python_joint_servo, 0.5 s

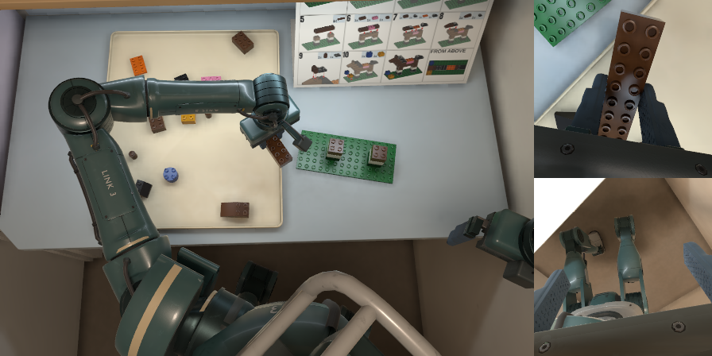R joints -19 140 57 112 -37 92 -123, 316 -169 376, 0 0 -100, 0 -100 0, 110. L joints 104 54 -112 112 -86 77 -65, 427 236 98, 1 0 -100, -86 51 -1, 31. Torso joints 313. Base. Camera 112 84 1028, 24 12 -96, 45 -89 0
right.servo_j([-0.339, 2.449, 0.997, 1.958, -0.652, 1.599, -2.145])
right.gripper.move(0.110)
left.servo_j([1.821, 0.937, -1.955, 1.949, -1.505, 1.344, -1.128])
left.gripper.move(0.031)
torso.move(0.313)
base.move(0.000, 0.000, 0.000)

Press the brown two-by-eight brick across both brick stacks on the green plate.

left.servo_j([1.802, 0.502, -1.886, 1.648, -1.387, 1.346, -0.390])
left.gripper.move(0.020)
